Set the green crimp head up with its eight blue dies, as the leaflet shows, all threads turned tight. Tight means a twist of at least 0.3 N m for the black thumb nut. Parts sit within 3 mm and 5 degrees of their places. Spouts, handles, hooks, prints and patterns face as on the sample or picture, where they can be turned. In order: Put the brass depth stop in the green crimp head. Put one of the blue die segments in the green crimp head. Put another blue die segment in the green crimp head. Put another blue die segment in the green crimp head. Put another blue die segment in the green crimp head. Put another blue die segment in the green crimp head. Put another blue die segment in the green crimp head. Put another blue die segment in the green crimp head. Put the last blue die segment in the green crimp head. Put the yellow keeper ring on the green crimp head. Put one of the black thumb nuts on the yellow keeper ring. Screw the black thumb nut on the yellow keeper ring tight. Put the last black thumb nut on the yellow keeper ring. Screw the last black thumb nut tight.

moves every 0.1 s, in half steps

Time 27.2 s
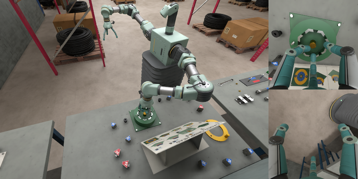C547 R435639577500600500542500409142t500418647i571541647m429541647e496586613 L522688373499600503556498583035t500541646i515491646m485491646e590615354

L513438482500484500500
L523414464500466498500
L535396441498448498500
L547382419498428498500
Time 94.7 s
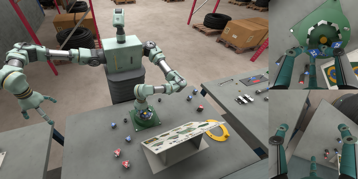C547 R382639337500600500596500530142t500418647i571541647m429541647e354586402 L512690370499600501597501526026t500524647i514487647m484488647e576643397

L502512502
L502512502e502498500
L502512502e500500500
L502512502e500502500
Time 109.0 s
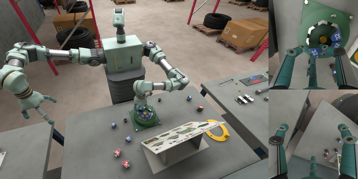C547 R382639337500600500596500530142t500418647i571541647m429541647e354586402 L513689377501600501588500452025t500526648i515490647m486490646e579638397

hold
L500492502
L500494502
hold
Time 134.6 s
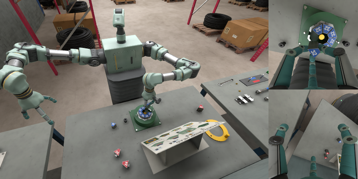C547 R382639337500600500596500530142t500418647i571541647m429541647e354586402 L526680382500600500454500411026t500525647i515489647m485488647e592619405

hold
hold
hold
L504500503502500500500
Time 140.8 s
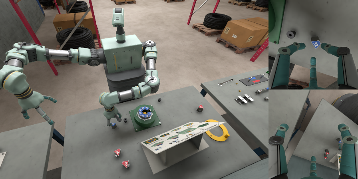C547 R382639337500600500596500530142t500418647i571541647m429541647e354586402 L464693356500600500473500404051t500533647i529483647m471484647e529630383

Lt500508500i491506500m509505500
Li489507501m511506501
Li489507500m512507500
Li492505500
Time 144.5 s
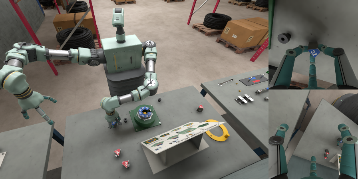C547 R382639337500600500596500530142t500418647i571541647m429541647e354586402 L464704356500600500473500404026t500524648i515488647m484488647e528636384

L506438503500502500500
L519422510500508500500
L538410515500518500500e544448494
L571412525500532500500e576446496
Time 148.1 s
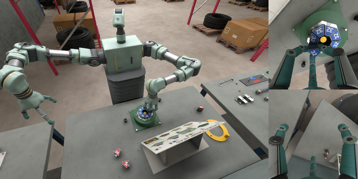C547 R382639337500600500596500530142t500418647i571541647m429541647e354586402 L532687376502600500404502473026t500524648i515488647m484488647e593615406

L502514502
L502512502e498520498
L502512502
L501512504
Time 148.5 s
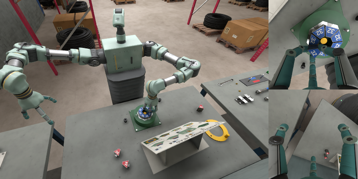C547 R382639337500600500596500530142t500418647i571541647m429541647e354586402 L532689376502600500404502473026t500524648i515488647m484488647e593618406

L502496502
hold
L504494503t500494498i501506499m501505499
Lt500491496i501509498m502508498
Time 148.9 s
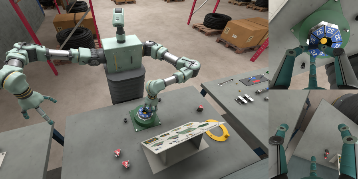C547 R382639337500600500596500530142t500418647i571541647m429541647e354586402 L531689376502600500404502473026t500525648i515488647m484488647e593618406

Lt500488495i502512498m503510498
Lt500482493i502515497m503513497
Lt500478490i501516496m503514496
Lt500473487i500516495m503516495
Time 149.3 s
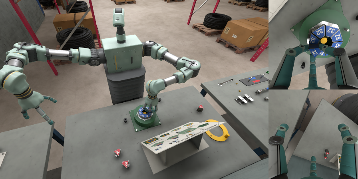C547 R382639337500600500596500530142t500418647i571541647m429541647e354586402 L532689376502600500404502473027t500527648i516490647m486489647e593618406

L502496502
L504494503500498502500
L503494505499496504500t500491497i497502500m499504499
L505494505499496506500t500486496i496503500m498505499
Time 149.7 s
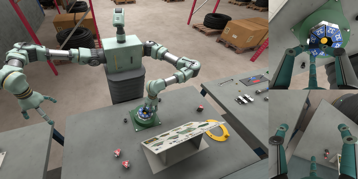C547 R382639337500600500596500530142t500418647i571541647m429541647e354586402 L532689376501600500404501472027t500526648i516490647m486489647e594618406

L503496507499496506500t500481494i495504500m497507498
Lt500477492i495508498m498510497
L503500505t500475489i496513496m500514496
L503502505500498502500t500474487i498518494m502517495
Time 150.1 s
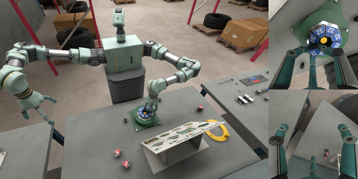C547 R382639337500600500596500530142t500418647i571541647m429541647e354586402 L532689376499600499404499471027t500523648i513486648m483487647e595619407

L503506505
L503510505
L503514505t500495497i503508498m504506499
L504496503t500493496i504512498m505509500
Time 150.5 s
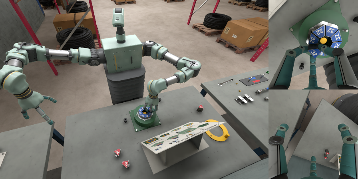C547 R382639337500600500596500530142t500418647i571541647m429541647e354586402 L532689376498600499405498470026t500525648i514488647m484489646e595620408

Lt500489493i505515497m507511499
L504490503t500482491i504514498m505512499
Lt500476488i501513498m504512497
Lt500470486i498512498m501513495
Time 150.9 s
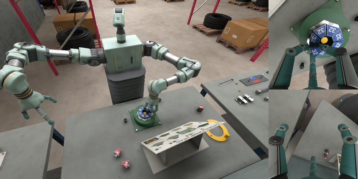C547 R382639337500600500595500530142t500418647i571541647m429541647e354586402 L532689377498600500405498470027t500528647i518492647m487490648e595619408

hold
L500494502498498500500
L501494504496496497500t500491500i494501498m496505498
L503494507492494497500t500488499i492502495m495508496
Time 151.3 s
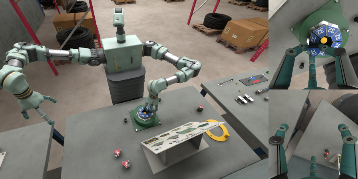C547 R382639337500600500596500530142t500418647i571541647m429541647e354586402 L532689376498600499405498470027t500525647i518490648m487488648e595619408

L503496507491492496500t500484498i491505494m493511496
L503498507492492497500t500480494i492509493m496514495
L503500505494494497500t500477491i496514495m500515496
L501504504t500475486i500519496m506516497
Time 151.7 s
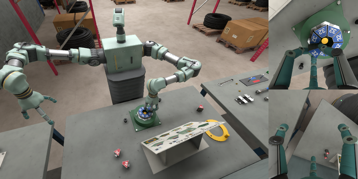C547 R382639337500600500596500530142t500418647i571541647m429541647e354586402 L532689377500600495406499466027t500524650i510486644m480490645e596619408

L499506504
L499512504
L502496502t500493495i508508503m508501500
L502494502t500489493i511512503m511501499
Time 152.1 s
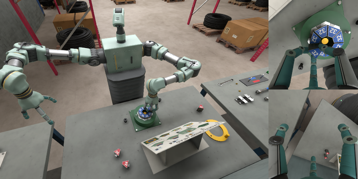C547 R382639337500600500596500530142t500418647i571541647m429541647e354586402 L532689377501600495406499465027t500526648i512488645m482491647e595619408

Lt500485491i511514503m514502498
Lt500480490i509515501m511506497
Lt500476490i501514498m504513496
Lt500475491i493512495m498518495
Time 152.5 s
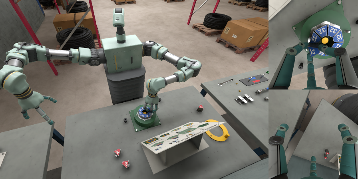C547 R382639337500600500596500530142t500418647i571541647m429541647e354586402 L532689377501600495406499465029t500524646i523492650m493484647e595619408

hold
L502496502t500496500m490510499
L501492504t500494499m488512498
L501490504t500490497m488512498
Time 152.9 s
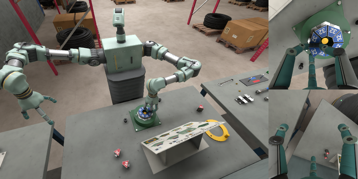C547 R382639337500600500596500530142t500418647i571541647m429541647e354586402 L532689377501600495406499465029t500528649i520492649m486488646e595619408

L501488504t500482494m489513498
Lt500476490m495512498
Lt500476488m504499501
L500494500
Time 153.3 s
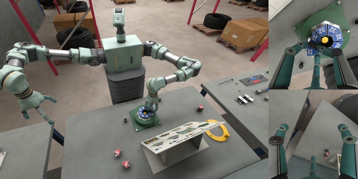C547 R382639337500600500596500530142t500418647i571541647m429541647e354586402 L532688377501600495406499465029t500515645i527490651m476501645e595618408

hold
hold
hold
L502494502
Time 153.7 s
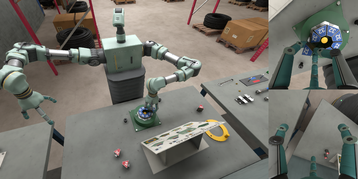C547 R382639337500600500596500530142t500418647i571541647m429541647e354586402 L532688377501600495406499465023t500508641i530489652m482496646e595618408

L504490503
L504484503
L502478500
L502472500
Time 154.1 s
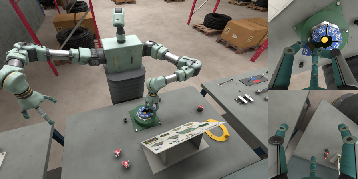C547 R382639337500600500596500530142t500418647i571541647m429541647e354586402 L532687377501600495406499465023t500508640i530489652m482496646e596617408

L502468500
L502466500
L502472502t500521510m503495501
L501478504t500523511i497502498
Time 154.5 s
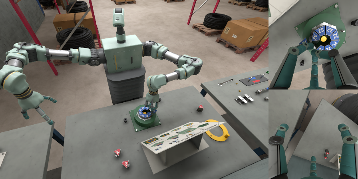C547 R382639337500600500596500530142t500418647i571541647m429541647e354586402 L532682376501600494406499465011t500504639i517504645m482495646e596614408

Lt500518508
L504490503
Lt500499500
L502496502
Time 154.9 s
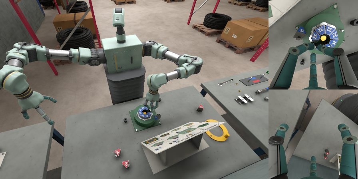C547 R382639337500600500596500530142t500418647i571541647m429541647e354586402 L533680377501600495406499465021t500522647i515504644m485491647e596613408

hold
hold
hold
hold
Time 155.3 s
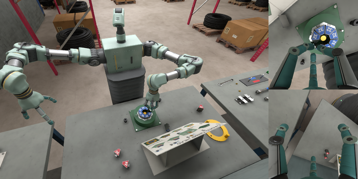C547 R382639337500600500596500530142t500418647i571541647m429541647e354586402 L533680376501600495406499465021t500521647i515504644m485491647e596613408

hold
Lt500515500i496489503m504502500
Lt500523501
Lt500523501i497491502
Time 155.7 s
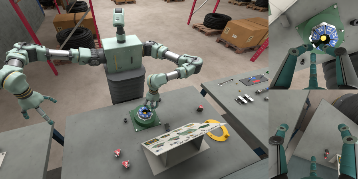C547 R382639337500600500596500530142t500418647i571541647m429541647e354586402 L533680377501600495406499465023t500527647i514499646m486492647e596613408

Lt500524499
hold
hold
hold
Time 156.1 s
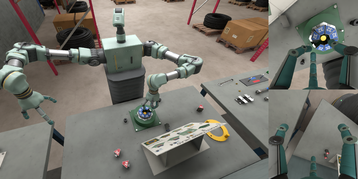C547 R382639337500600500596500530142t500418647i571541647m429541647e354586402 L533680377501600495406499465039t500555647i512494647m488493647e596613408

hold
hold
L506498499500492500500
L509500496500480500500
L517502487500458498500
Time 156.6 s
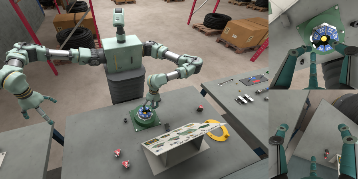C547 R382639337500600500596500530142t500418647i571541647m429541647e354586402 L533680376501600495408499461040t500556647i512494647m488493647e596613409

L524504482499438496500
L529506473499418496500
L534508470497406495500
L537510466495398495500
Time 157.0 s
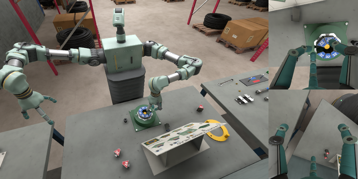C547 R382639337500600500596500530142t500418647i571541647m429541647e354586402 L537682372505600496431501428040t500556647i512494647m488493647e596615408

L537510466493394493500
L537510464493392493500
L537512466491392492500
L537512466489394492500
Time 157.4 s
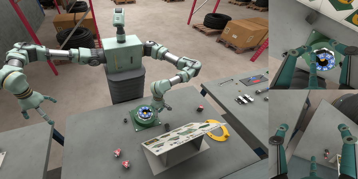C547 R382639337500600500596500530142t500418647i571541647m429541647e354586402 L543684366511599497480499402040t500556647i512494647m488493647e595618407

L539512466487394492500
L539510464487394492500
L539512464485394491500
L537514466483394491500
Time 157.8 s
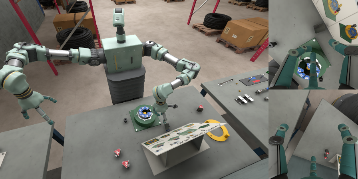C547 R382639337500600500596500530142t500418647i571541647m429541647e354586402 L549685360517599498533493406040t500556647i512494647m488493647e594622406

L532520469481394490500
L529528475479394490500
L524534478479394490500
L522540482477394490500e482536489
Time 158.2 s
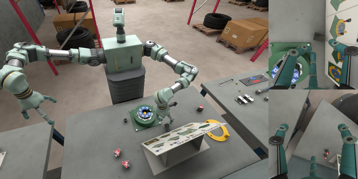C547 R382639337500600500596500530142t500418647i571541647m429541647e354586402 L553690356522598499577482438040t500556647i512494647m488493647e592627405

L521542484477396490500e480524486
L519542483476402489500e480516486
L517540485477410490500e480512486
L512532488481428492500e484510489
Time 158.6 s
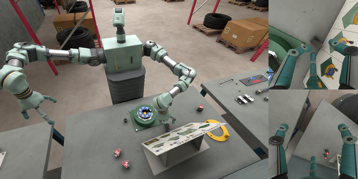C547 R382639337500600500596500530142t500418647i571541647m429541647e354586402 L556696353527596500595473485040t500556647i512494647m488493647e589630403

L511522494485446493500e487508492
L507512497491468496500e489504492
hold
hold
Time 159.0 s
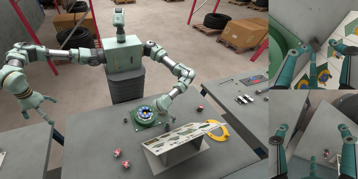C547 R382639337500600500596500530142t500418647i571541647m429541647e354586402 L557699352529596501596471504040t500556647i512494647m488493647e588630402

hold
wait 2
L498502502
L496508501
L494516501
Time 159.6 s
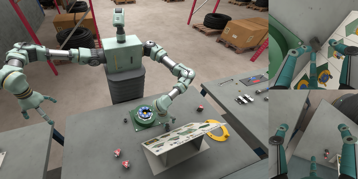C547 R382639337500600500596500530142t500418647i571541647m429541647e354586402 L556699352529596501596471504040t500556647i512494647m488493647e588631402

L494524501
L496534501
L498542502e489524496
L500542502e489522496
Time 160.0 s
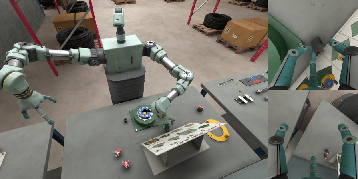C547 R382639337500600500596500530142t500418647i571541647m429541647e354586402 L556705352529596501596471505040t500556647i512494647m488493647e586634402

L501538504e491514496
L504528503e494512499
L506518503e496508499
L508510503e498506500
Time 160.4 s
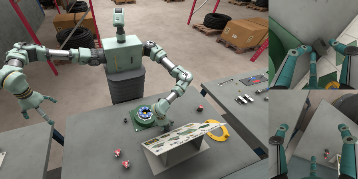C547 R382639337500600500596500530142t500418647i571541647m429541647e354586402 L556709352529596501596471504040t500556647i512494647m488493647e586636402

L509504504
hold
hold
hold
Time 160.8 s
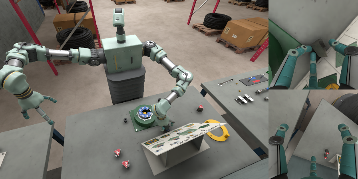C547 R382639337500600500596500530142t500418647i571541647m429541647e354586402 L557710352529596501596471504040t500556647i512494647m488493647e586636402

L502498502
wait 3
Lt500487500
Lt500484500
Lt500485500
Lt500487500
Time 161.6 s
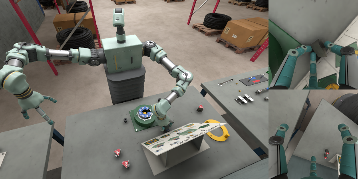C547 R382639337500600500596500530142t500418647i571541647m429541647e354586402 L557710352529596501596471504030t500542647i512494647m488493647e586636402

Lt500488500
Lt500488500
Lt500486498
Li500504499m499503499
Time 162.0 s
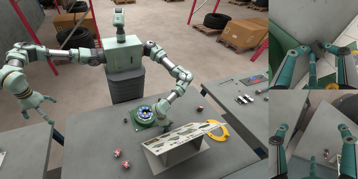C547 R382639337500600500596500530142t500418647i571541647m429541647e354586402 L557710352529596501595471505029t500537648i512490647m489491647e586636402

Li500507498m499506498
Li500510497m499509497
Li499511496m500510497
hold
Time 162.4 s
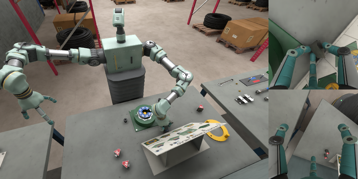C547 R382639337500600500596500530142t500418647i571541647m429541647e354586402 L557710352529596501595471504028t500536648i512491646m488491646e586636402

hold
hold
L503492507
L503482515
L509470540
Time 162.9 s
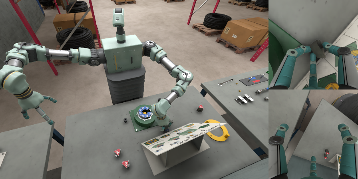C547 R382639337500600500596500530142t500418647i571541647m429541647e354586402 L557709353529596501595471504028t500537648i512492646m488493646e587635402

L514462570
L521466610
L525476639
L527494643
